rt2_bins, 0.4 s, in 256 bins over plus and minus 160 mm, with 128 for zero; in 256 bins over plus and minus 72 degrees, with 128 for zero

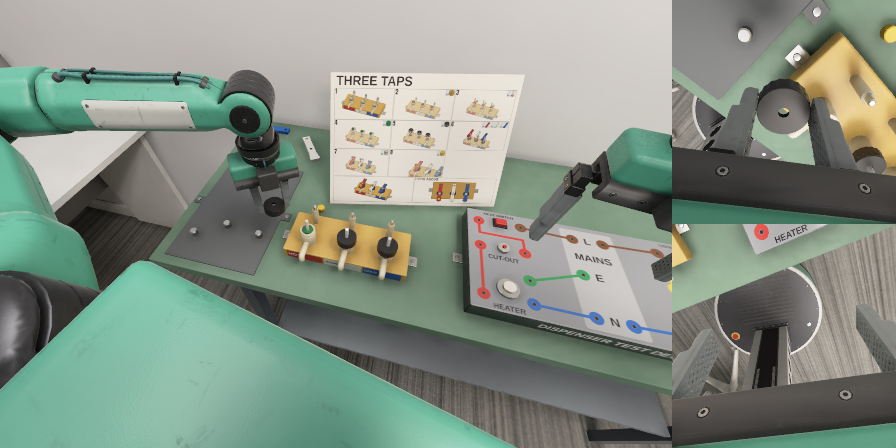R 395 -155 288, 0 0 -100, 0 -100 0, 110. L 412 309 123, -1 0 -100, 71 -71 -1, 41. Base. Head 25 52. Camera 122 33 544, 55 26 -79, 43 -90 0

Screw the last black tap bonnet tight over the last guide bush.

0 128 127 128 128 128 128 0 132 82 131 129 128 188 183 128 128 128 128 128
